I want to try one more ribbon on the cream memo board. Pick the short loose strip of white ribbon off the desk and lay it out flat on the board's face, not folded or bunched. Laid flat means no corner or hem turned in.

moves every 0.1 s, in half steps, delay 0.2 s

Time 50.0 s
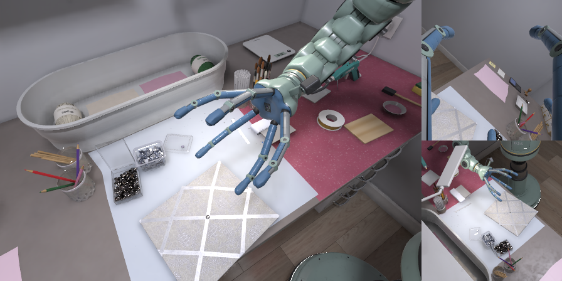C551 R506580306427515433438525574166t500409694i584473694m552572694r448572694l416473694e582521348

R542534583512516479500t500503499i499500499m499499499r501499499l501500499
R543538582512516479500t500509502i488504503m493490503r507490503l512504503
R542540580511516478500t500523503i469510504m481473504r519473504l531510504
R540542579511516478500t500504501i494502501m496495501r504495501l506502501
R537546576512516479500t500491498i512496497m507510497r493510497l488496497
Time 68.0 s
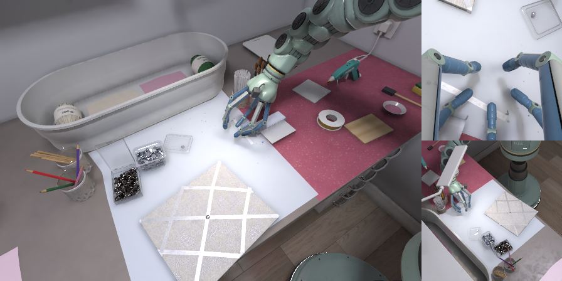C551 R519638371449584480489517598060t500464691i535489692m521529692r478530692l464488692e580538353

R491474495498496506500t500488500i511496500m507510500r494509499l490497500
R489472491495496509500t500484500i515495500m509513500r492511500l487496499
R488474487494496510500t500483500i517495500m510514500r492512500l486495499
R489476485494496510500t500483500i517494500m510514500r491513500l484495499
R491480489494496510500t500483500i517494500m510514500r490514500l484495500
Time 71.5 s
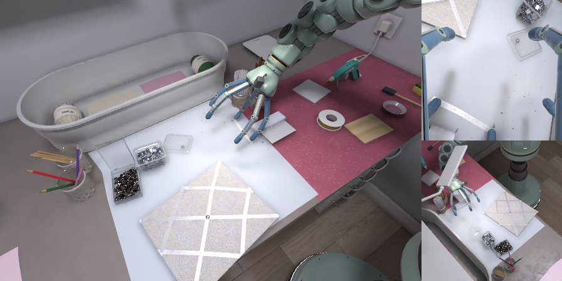C551 R515628368441577474482520596169t500409691i586472691m553573691r447573691l414472691e582534355

hold
hold
hold
hold
hold
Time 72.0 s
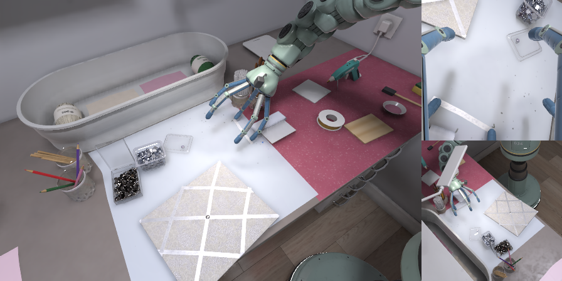C551 R515628368441577474482520596169t500409691i586472691m553573691r447573691l414472691e582534355

hold
hold
hold
hold
hold
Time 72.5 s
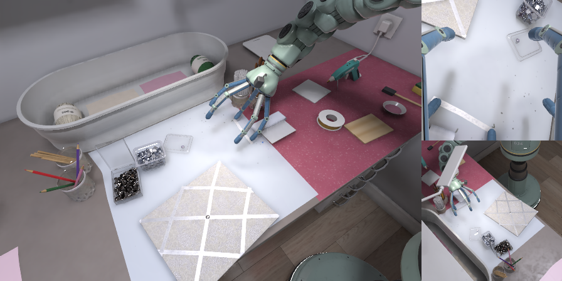C551 R515628368441577474482520596169t500409691i586472691m553573691r447573691l414472691e582534355

hold
hold
hold
hold
hold
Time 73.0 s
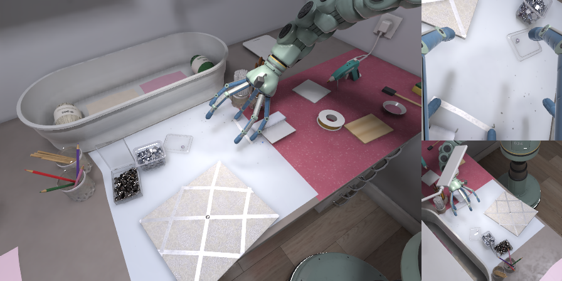C551 R515628368441577474482520596169t500409691i586472691m553573691r447573691l414472691e582534355

hold
hold
hold
hold
hold
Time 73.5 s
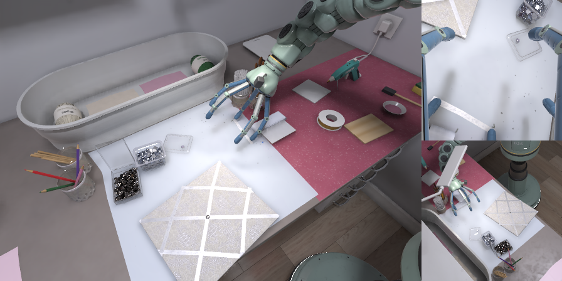C551 R515628368441577474482520596169t500409691i586472691m553573691r447573691l414472691e582534355

hold
hold
hold
hold
hold
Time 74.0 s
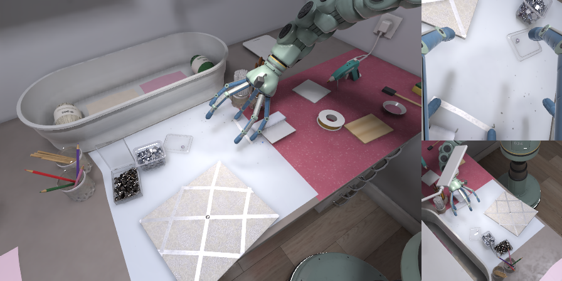C551 R515628368441577474482520596169t500409691i586472691m553573691r447573691l414472691e582534355

hold
hold
hold
hold
hold
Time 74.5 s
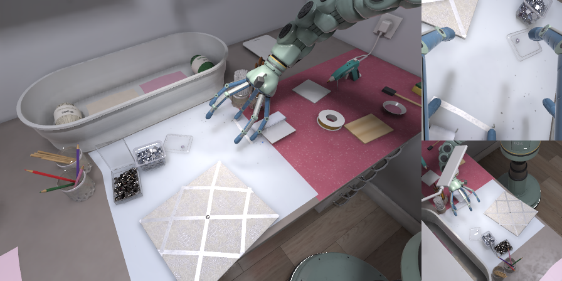C551 R515628368441577474482520596169t500409691i586472691m553573691r447573691l414472691e582534355

hold
hold
hold
hold
hold
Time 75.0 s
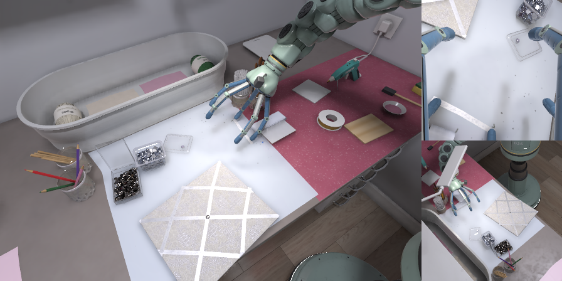C551 R515628368441577474482520596169t500409691i586472691m553573691r447573691l414472691e582534355

hold
hold
hold
hold
hold
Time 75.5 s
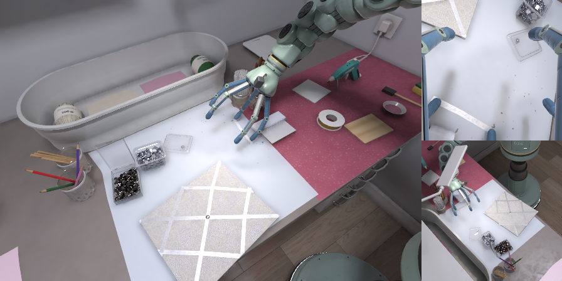C551 R515628368441577474482520596169t500409691i586472691m553573691r447573691l414472691e582534355

hold
hold
hold
hold
hold
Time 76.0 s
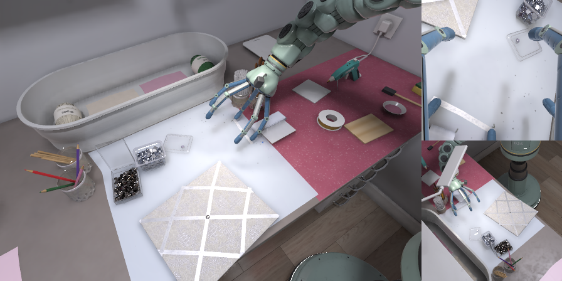C551 R515628368441577474482520596169t500409691i586472691m553573691r447573691l414472691e582534355

hold
hold
hold
hold
hold
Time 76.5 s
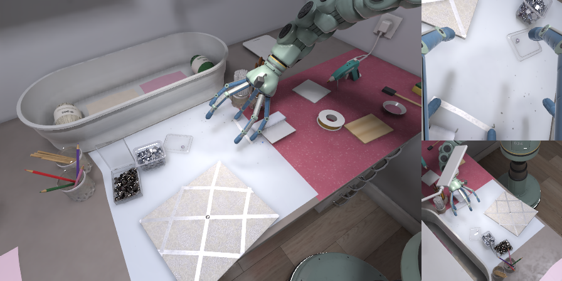C551 R515628368441577474482520596169t500409691i586472691m553573691r447573691l414472691e582534355

hold
hold
hold
hold
hold
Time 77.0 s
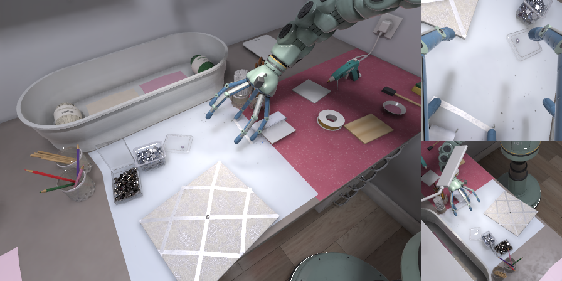C551 R515628368441577474482520596169t500409691i586472691m553573691r447573691l414472691e582534355

hold
hold
hold
hold
hold
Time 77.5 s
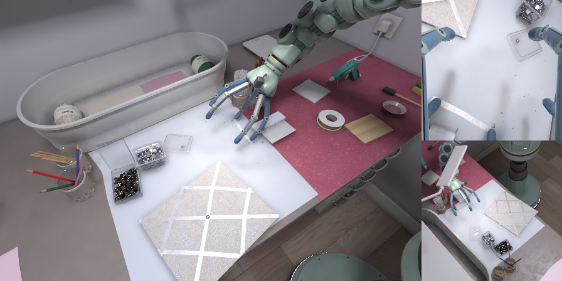C551 R515628368441577474482520596169t500409691i586472691m553573691r447573691l414472691e582534355

hold
hold
hold
hold
hold
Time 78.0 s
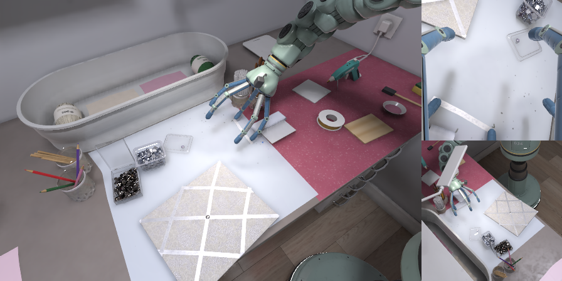C551 R515628368441577474482520596169t500409691i586472691m553573691r447573691l414472691e582534355

hold
hold
hold
hold
hold
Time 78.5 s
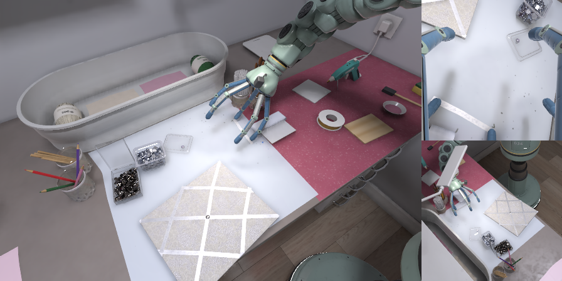C551 R515628368441577474482520596169t500409691i586472691m553573691r447573691l414472691e582534355

hold
hold
hold
hold
hold
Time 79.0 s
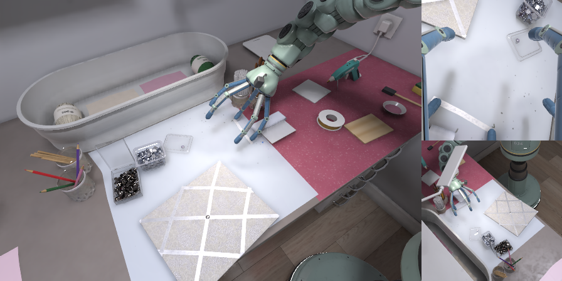C551 R515628368441577474482520596169t500409691i586472691m553573691r447573691l414472691e582534355

hold
hold
hold
hold
hold
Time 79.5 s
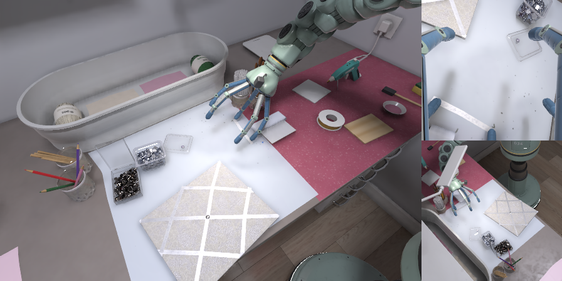C551 R515628368441577474482520596169t500409691i586472691m553573691r447573691l414472691e582534355

hold
hold
hold
hold
hold
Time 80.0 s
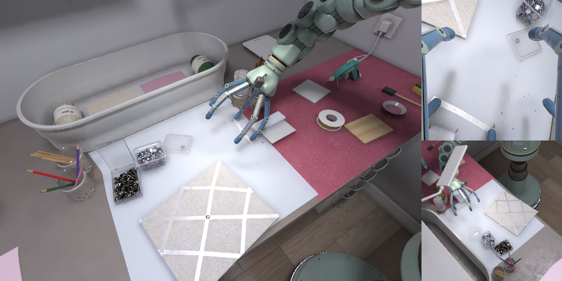C551 R515628368441577474482520596169t500409691i586472691m553573691r447573691l414472691e582534355

hold
hold
hold
hold
hold
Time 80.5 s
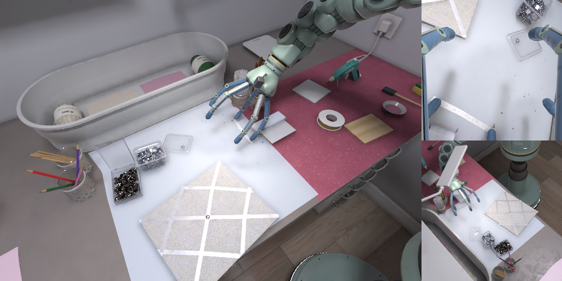C551 R515628368441577474482520596169t500409691i586472691m553573691r447573691l414472691e582534355

hold
hold
hold
R500508500
R500514500
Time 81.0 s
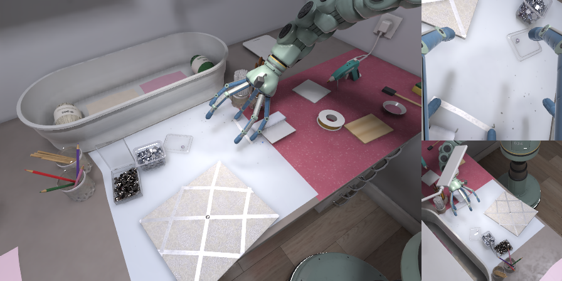C551 R515628368441577474482520596169t500409691i586472691m553573691r447573691l414472691e582534355

R498514499
R499510502
R499508502
R500508503501500498500t500502500i498500500m499498500r501499500l501500500
R502510501t500505501i492503502m495493502r504494502l507502502
